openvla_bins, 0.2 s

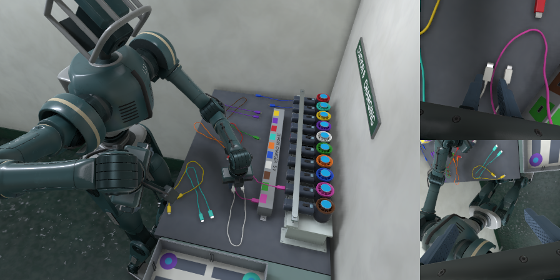R -152 86 694, -3 17 99, -20 96 -17, 110. L 97 176 1212, -2 53 85, 99 -11 9, 25. Base. Camera 1012, -1 -72 -69

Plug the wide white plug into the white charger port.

128 128 128 128 128 128 255 127 129 130 128 128 128 42 128 128 128
